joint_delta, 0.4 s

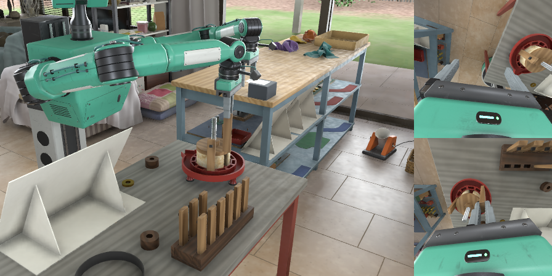R joints 109 12 -100 77 -71 89 61, 631 12 294, 0 0 -100, 6 -100 0, 11. L joints 97 62 -79 102 97 -106 41, 559 378 304, 0 -1 -100, 0 -100 1, 110. Torso joints 581. Base. Camera 1111 -1149 768, -39 82 -41, 90 44 2

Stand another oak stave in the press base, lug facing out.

R522427487457535490702489 B500500500
